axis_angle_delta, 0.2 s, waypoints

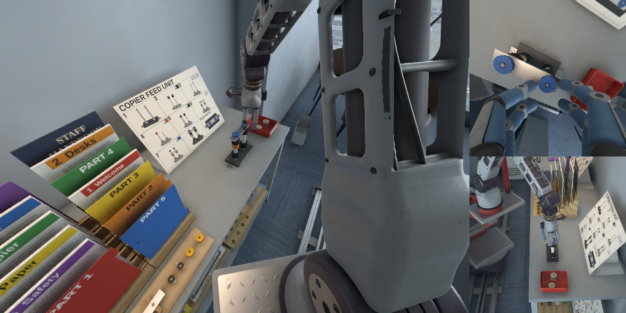R 863 28 154, 1 0 -100, 98 -21 1, 34, tips 18 -25 146, 18 25 146, -18 25 147, -18 -25 146. Head -9 47. Camera 307 177 574, 67 -11 -73, -16 -99 0

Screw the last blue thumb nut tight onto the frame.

position: 1.5 0.4 0.1; rotation: -0.01 0.00 1.00 55.4; gripper: 3.5; thumb: 0.0 0.0 0.0; index: 0.0 0.1 0.1; middle: 0.0 0.0 0.0; ring: 0.0 0.0 0.0
head: -0.2 0.0
